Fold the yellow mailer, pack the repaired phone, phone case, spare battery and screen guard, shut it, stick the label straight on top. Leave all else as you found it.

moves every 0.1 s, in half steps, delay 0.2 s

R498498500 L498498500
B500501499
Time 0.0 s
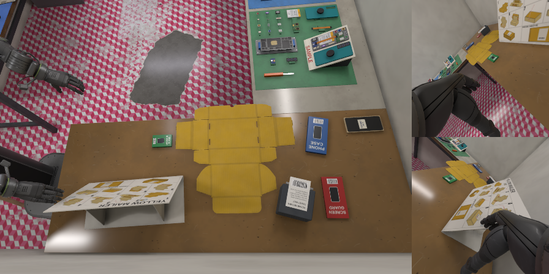C567 R327727295500600500599500490081t513490603i518589604m503590605r489590602l476588586e240701260 L331722399500600500401500510080t513510603i518411604m503410605r489410602l476412586e247687445

B500505497
B501510493
L498500502 B501515489
B501520485
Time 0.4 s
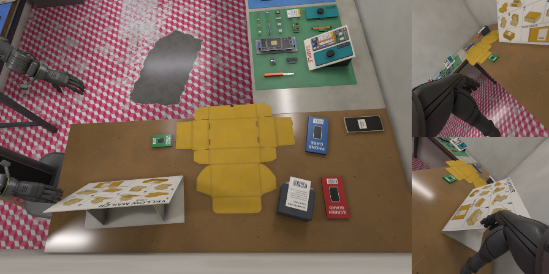C567 R327727295500600500599500489081t513490603i518589604m503590605r489590602l476588586e240701261 L331722399500600500401500511080t513510603i518411604m503410605r489410602l476412586e247687446

B501525482
B502530479
B503534476
B503539472
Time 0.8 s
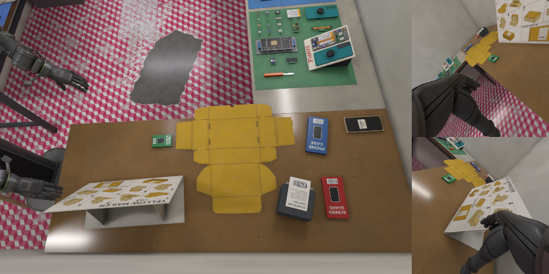C567 R326727299500600500599500484081t513490603i518589604m503590605r489590602l476588586e237701270 L336722403500600500401500516080t513510603i518411604m503410605r489410602l476412586e255687454

B503543469
B504547466
B505550464
B505554461
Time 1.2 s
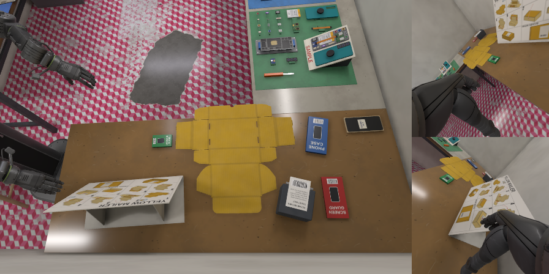C567 R326727305500600500597500476081t513490603i518589604m503590605r489590602l476588586e235701281 L343722408500600500403500524080t513510603i518411604m503410605r489410602l476412586e264687463

B505557459
B505560457
B505562455
B506565453
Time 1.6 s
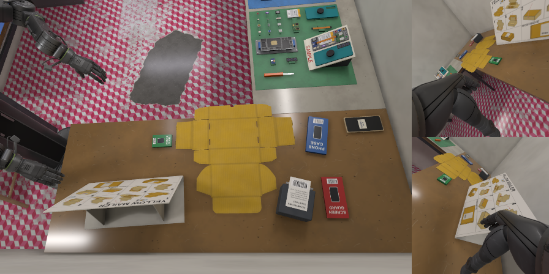C567 R325727314500600500594500465081t513490603i518589604m503590605r489590602l476588586e233701300 L355722414500600500406500535080t513510603i518411604m503410605r489410602l476412586e282687478

R498500500 B506567452
B506568451
B506569450
B507570450
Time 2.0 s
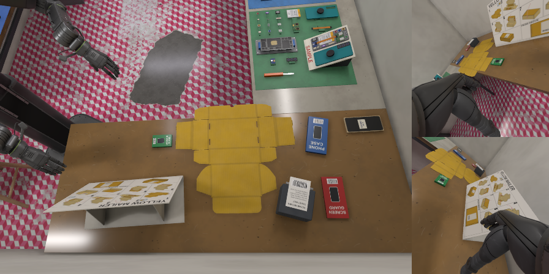C567 R326727325500600500588500453081t513490603i518589604m503590605r489590602l476588586e233701323 L369722420500600500412500547080t513510603i518411604m503410605r489410602l476412586e305687493

B507571449
B507571449
B507571449
B507570450
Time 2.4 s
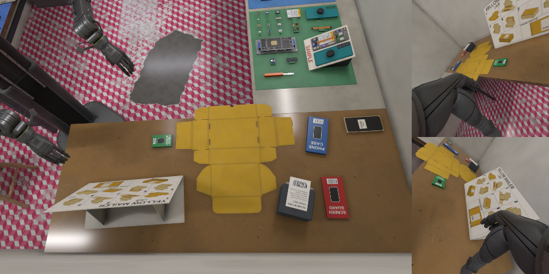C567 R329727337500600500579500439081t513490603i518589604m503590605r489590602l476588586e237701354 L387722424500600500421500561080t513510603i518411604m503410605r489410602l476412586e340687508

B507568450
B506567451
B506566453
B506564455
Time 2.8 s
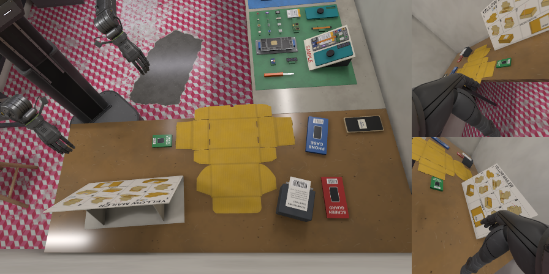C567 R333727347500600500571500429081t513490603i518589604m503590605r489590602l476588586e243701372 L402722425500600500429500571080t513510603i518411604m503410605r489410602l476412586e362687514

B506561456
B505558457
B504555460
B504552463
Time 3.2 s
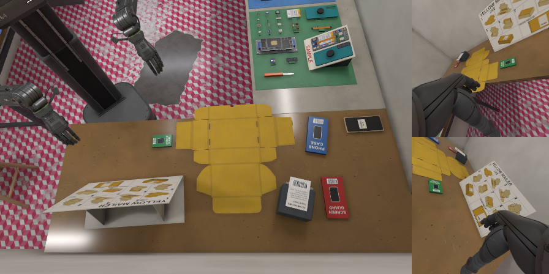C567 R339727356500600500561500421081t513490603i518589604m503590605r489590602l476588586e253701393 L417722425500600500439500579080t513510603i518411604m503410605r489410602l476412586e390687517

B504549465
B504545467
B503541471
B503536474
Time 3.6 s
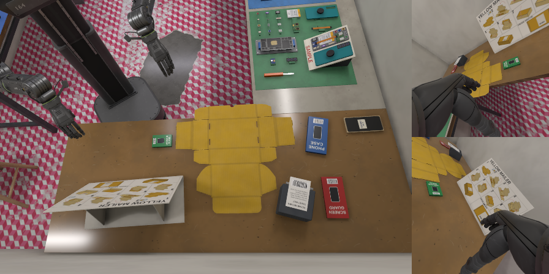C567 R343727362500600500552500414081t513490603i518589604m503590605r489590602l476588586e262701410 L429722423500600500448500586080t513510603i518411604m503410605r489410602l476412586e412687518

B502532477
B502527480
B501523484
B501518488
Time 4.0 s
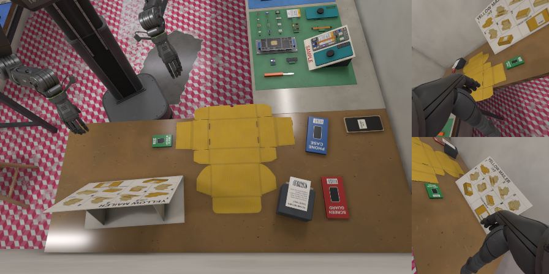C567 R347727367500600500545500411081t513490603i518589604m503590605r489590602l476588586e270701420 L437722420500600500455500589080t513510603i518411604m503410605r489410602l476412586e428687516

B501512491
B501507495
B500503497
B501505498
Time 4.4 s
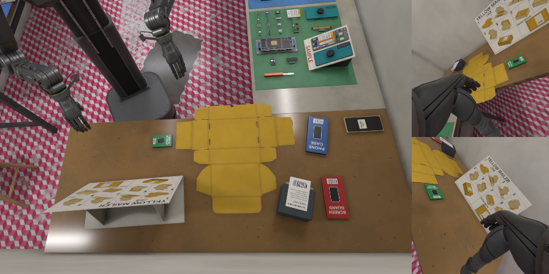C567 R350727369500600500542500409081t513490603i518589604m503590605r489590602l476588586e275701426 L441722419500600500458500591080t513510603i518411604m503410605r489410602l476412586e436687515

B502510495
B504518492
B506524488
B508531485
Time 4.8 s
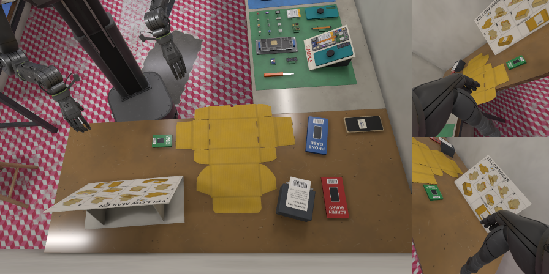C567 R350727369500600500541500409081t513490603i518589604m503590605r489590602l476588586e277701427 L441722418500600500459500591080t513510603i518411604m503410605r489410602l476412586e439687515

B509537482
B510542479
B512547477
B513552474
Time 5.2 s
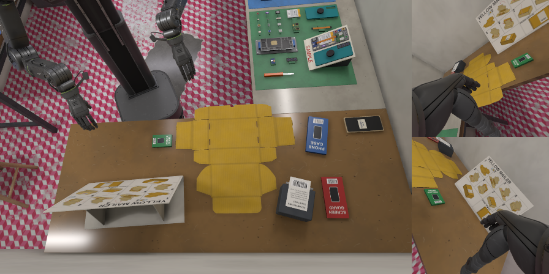C567 R360727371500600500536500407081t513490603i518589604m503590605r489590602l476588586e290701433 L454722415500600500464500593080t513510603i518411604m503410605r489410602l476412586e457687512

B514556472
B515560471
B516563470
B517565468
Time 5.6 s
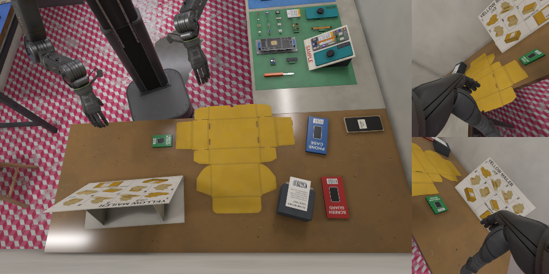C567 R373727373500600500529500404081t513490603i518589604m503590605r489590602l476588586e308701440 L470722410500600500471500596080t513510603i518411604m503410605r489410602l476412586e481687505

B517567467
B518568466
B518568466
B518568466
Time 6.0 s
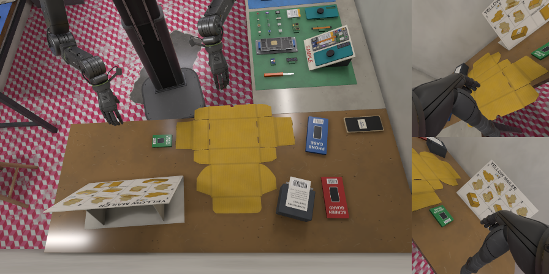C567 R387727374500600500521500402081t513490603i518589604m503590605r489590602l476588586e325701446 L488722403500600500479500598080t513510603i518411604m503410605r489410602l476412586e502687498

B517567467
B517565468
B516563470
B515560471
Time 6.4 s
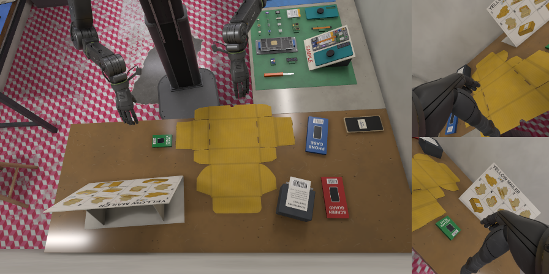C567 R404727373500600500511500401081t513490603i518589604m503590605r489590602l476588586e349701451 L507722392500600500489500599080t513510603i518411604m503410605r489410602l476412586e531687486

B514556472
B513552474
B512547477
B511542479
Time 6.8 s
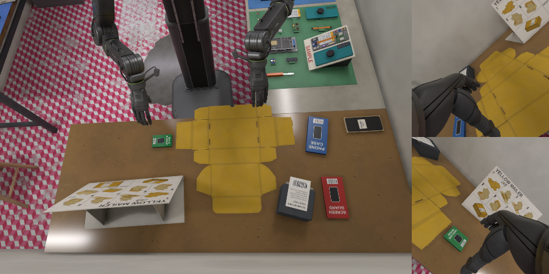C567 R420727372500600500502500400081t513490603i518589604m503590605r489590602l476588586e375701454 L524722381500600500498500600080t513510603i518411604m503410605r489410602l476412586e560687470

B509536482
B507531485
B506524488
B504517491
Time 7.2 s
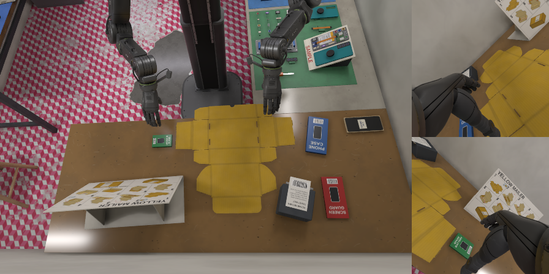C567 R428727370500600500497500400081t513490603i518589604m503590605r489590602l476588586e386701455 L532722374500600500503500600080t513510603i518411604m503410605r489410602l476412586e571687462

B502510495
hold
hold
hold
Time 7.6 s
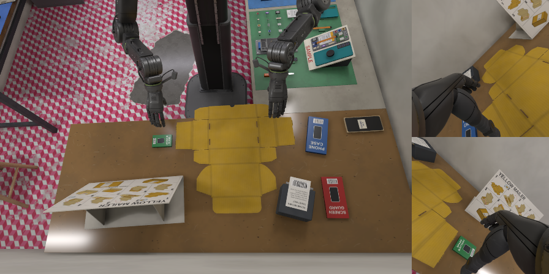C567 R432727369500600500495500400081t513490603i518589604m503590605r489590602l476588586e393701455 L536722371500600500505500600080t513510603i518411604m503410605r489410602l476412586e578687457

hold
hold
hold
hold
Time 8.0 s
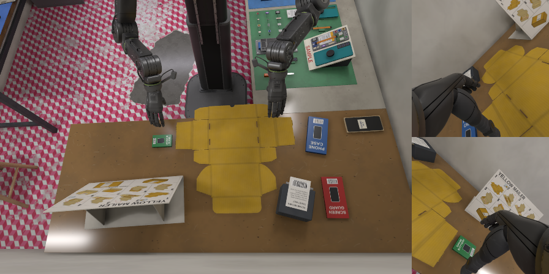C567 R431727369500600500495500400081t513490603i518589604m503590605r489590602l476588586e393701455 L535722371500600500505500600080t513510603i518411604m503410605r489410602l476412586e578687457

Ri501500500r500491501l500498501
Rm501500500r500464495l502480506
Ri502500500m502500500r502447473l505455497
Rr502457456l506449473
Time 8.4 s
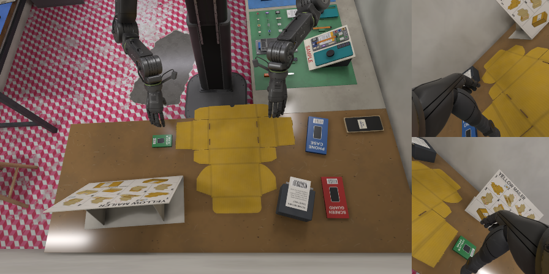C567 R431727369500600500495500400081t513490603i518589604m503590605r489584603l477586587e393701455 L536722371500600500505500600080t513510603i518411604m503410605r489410602l476412586e578687457

Rl503469461
Rr501497482l502490471
Rl500500487
Rr500501496l501500495
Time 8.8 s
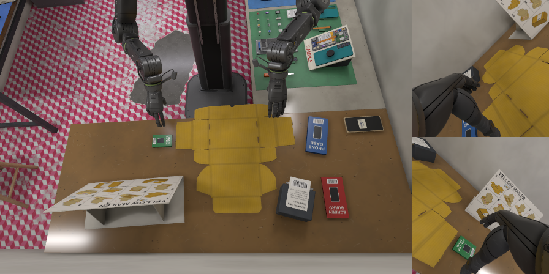C567 R431727369500600500495500400081t513490603i520589604m505590605r491533561l482532558e393701455 L536722371500600500505500600080t513510603i518411604m503410605r489410602l476412586e578687457

R502496500
R509488493496494500500r500500498e493492487
R524472482492486499500r500500499e485482469
R541452469488474499500e470466449
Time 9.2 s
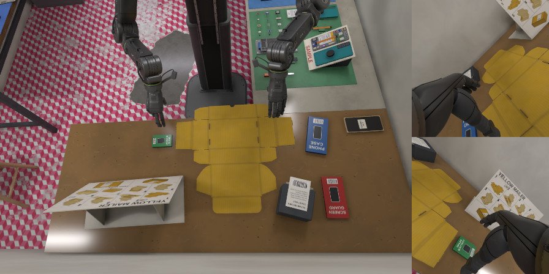C567 R432727369500600500495500400081t513489603i520589604m505590605r492534556l482533550e393701455 L536722371500600500505500600080t513510603i518411604m503410605r489410602l476412586e578687457

R555434463486464499500e460448428
R560422461484458499500e449428415
R555418465486454501500e438406408
R542420474490454503500e432386410
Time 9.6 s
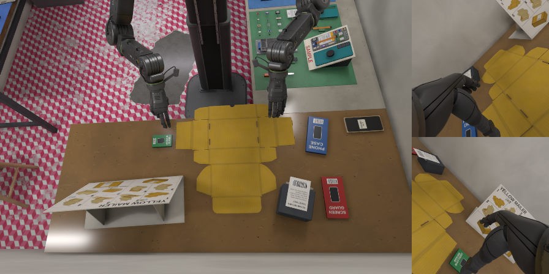C567 R440717363501600492512492401081t513489603i520589604m505590605r492534556l482533550e387694444 L536722371500600500505500600080t513510603i518411604m503410605r489410602l476412586e578687457

R520428482495456506500e427366417
R491436489501464508500e423354433
R460442493505474508500e426346451
R436446496509486507500e428348474
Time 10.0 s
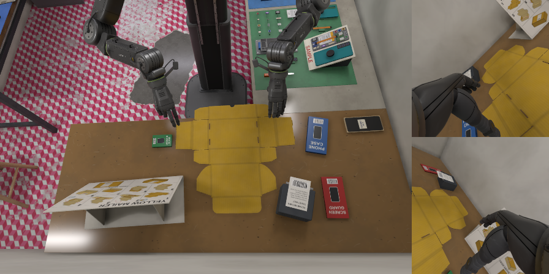C567 R446707359500599488534489407081t513489603i520589604m505590605r492534556l482533550e379680433 L536722371500600500505500600080t513510603i518411604m503410605r489410602l476412586e578687457

R418450499512498503500e434356494
R410452500514506499500e443370509
R409454502512512497500e452390520
R419460503510514495500e460412527
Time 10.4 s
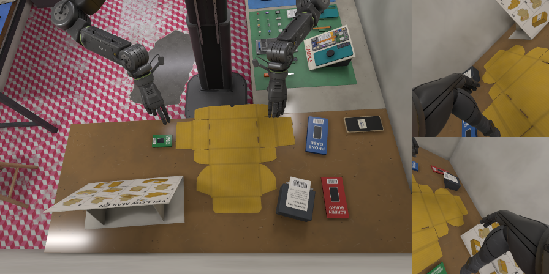C567 R436698358497600492542494409081t513489603i520589604m505590605r492534556l482533550e367655427 L536722371500600500505500600080t513510603i518411604m503410605r489410602l476412586e578687457

R435468504508512495500e470434525
R457478504506510495500e480458518
R476486504e489476511
hold
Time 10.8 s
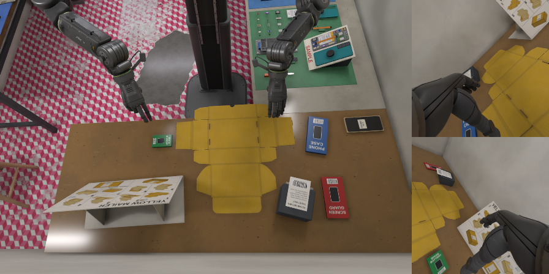C567 R423692358499600498536498407081t513489603i520589604m505590605r492534556l482533550e360639431 L536722371500600500505500600080t513510603i518411604m503410605r489410602l476412586e578686458

R498496502
hold
hold
hold
hold
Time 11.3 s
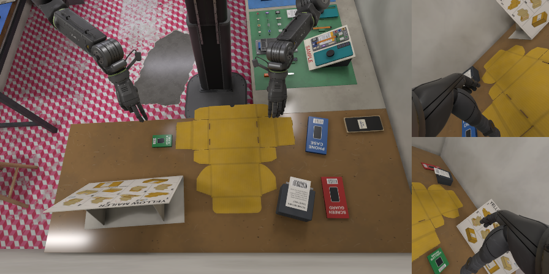C567 R421691358500600499534499406081t513489603i520589604m505590605r492534556l482533550e359636432 L536722371500600500505500600080t513510603i518411604m503410605r489410602l476412586e578687457

R500498504
R499498506
hold
hold
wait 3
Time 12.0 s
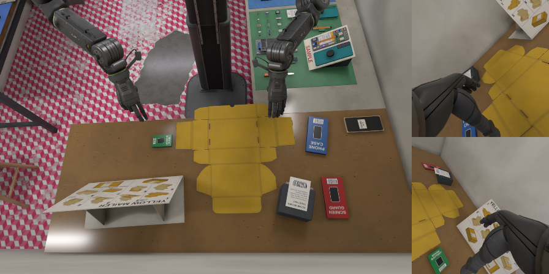C567 R421691358500600499534499406081t513489603i520589604m505590605r492534556l482533550e358636432 L536722371500600500505500600080t513510603i518411604m503410605r489410602l476412586e578687457

Li501500500r500511501l500503502
Lm501500500r500539494l501520506
Li502500500m502500500r501551474l505547495
Lr502540458l506551470
Lr502518462l504531461
Lr500503479l501507471
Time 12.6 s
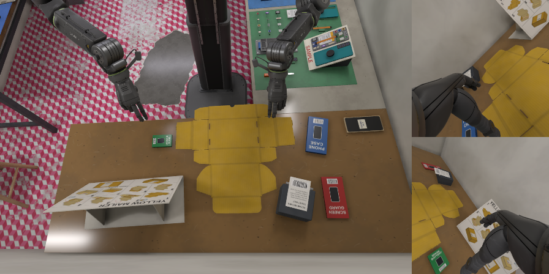C567 R421691358500600499534499406081t513489603i520589604m505590605r492534556l482533550e358636432 L536722371500600500505500600080t513510603i519411604m505410605r491457586l480449588e578687457

Lr501500493l500500490
Lr500500498l501500498
L496498502500502500500r500500499l500500498
L484498499502510500500
L464498497506522503500r500500499e496496472
